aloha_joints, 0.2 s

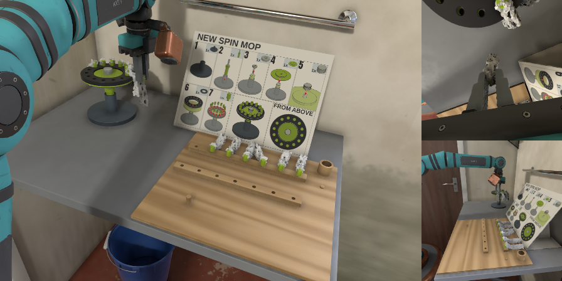R joints -7 16 76 0 88 113, 814 96 179, 0 -1 -100, 96 -27 0, 13. Camera 53 -305 545, 80 20 -56, 28 -96 7
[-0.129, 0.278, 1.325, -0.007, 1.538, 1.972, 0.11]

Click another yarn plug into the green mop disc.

[-0.185, 0.318, 1.268, 0.003, 1.549, 2.078, 0.00]
